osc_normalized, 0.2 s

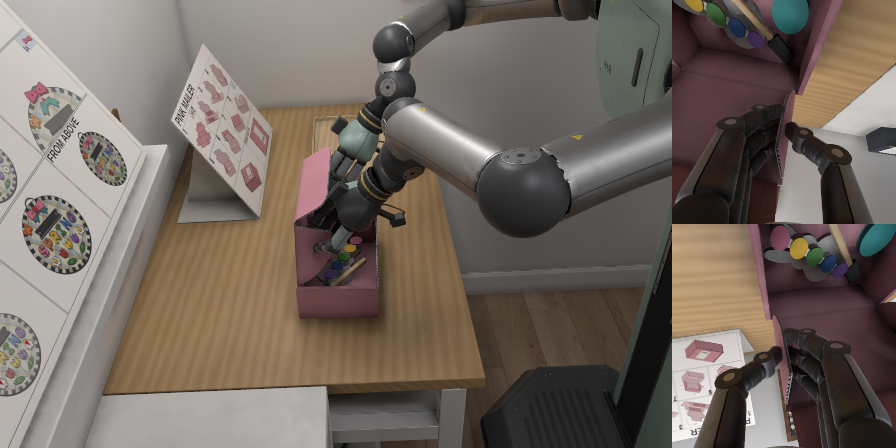R 632 -112 165, 60 13 -79, -5 99 13, 0, tips 0 -9 144, 23 7 146, 0 5 146, -23 4 145. L 641 82 167, 62 -9 -78, -1 99 -12, 0, tips 0 8 144, 23 -8 146, 0 -6 146, -23 -4 146. Base. Camera 573 989 890, 3 -80 -60, -100 0 -6

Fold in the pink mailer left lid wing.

[-0.054, 0.025, -0.031, 0.003, -0.129, -0.076, 0.99, 0.000, 0.000, 0.000, 0.000, -0.008, -0.004, 0.000, 0.000, 0.000, 0.000, 0.000, 0.000, -0.060, -0.020, -0.030, -0.018, -0.130, 0.095, 1.00, 0.000, 0.000, 0.000, 0.000, 0.006, -0.004, 0.000, 0.000, 0.000, 0.000, -0.009, 0.005, 0.000, 0.000, 0.000]
